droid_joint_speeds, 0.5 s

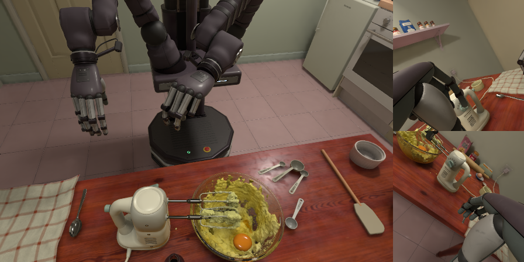R joints 7 5 -4 112 -22 24 -1, 565 -391 148, 0 0 -100, 100 0 0, 114, tips 15 -24 137, 21 109 141, 4 109 141, -13 110 136, -28 111 118. L joints -24 42 14 87 -11 -6 -9, 703 -212 211, 33 -49 -81, -62 53 -57, 62, tips 21 43 127, 20 -44 137, 5 -24 86, -12 -48 134, -21 -30 56. Torso joints 377. Camera 1116 -250 586, -69 18 -70, 22 97 3

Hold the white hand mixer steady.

[0.00, 0.00, 0.00, 0.00, 0.00, 0.00, 0.00, 0.00, 0.000, 0.000, 0.000, 0.000, 0.000, 0.000, 0.000, 0.000, 0.000, 0.000, 0.000, 0.000, 0.000, 0.000, 0.000, 0.09, 0.25, 0.38, -0.24, 0.78, -0.74, -1.18, 0.46, 0.000, 0.000, 0.000, 0.000, 0.000, 0.000, 0.000, 0.000, 0.000, 0.000, 0.000, 0.000, 0.000, 0.000, 0.000, 0.000]
